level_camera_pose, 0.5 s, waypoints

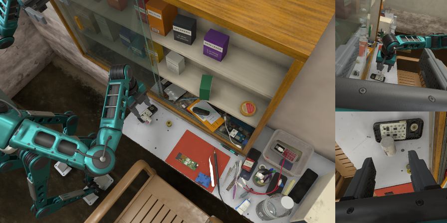R -180 873 462, 17 98 -13, 65 -1 76, 52. L -417 540 664, 80 7 -59, -59 -3 -81, 94. Camera 960, -8 89 45, 100 9 0
R455718366517598487565499576052 L396635416580507441441497419094

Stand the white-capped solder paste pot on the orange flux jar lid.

R456734364518597486562500579052
